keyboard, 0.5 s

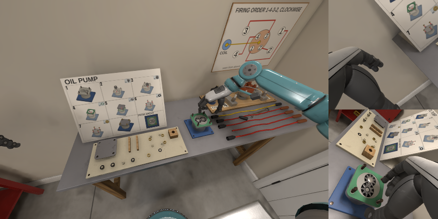R 218 383 380, 0 100 0, -100 0 2, 47, tips 18 11 123, 16 89 125, 4 57 109. L -473 330 116, 0 100 0, 25 0 -97, 96, tips 15 12 123, 21 -106 124, 4 -106 125. Base. Head -14 44. Camera 481, 0 70 71, 100 0 0

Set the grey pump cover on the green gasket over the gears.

R> z49 thumb -2 -9 -1 index 2 5 -2 middle 0 20 1
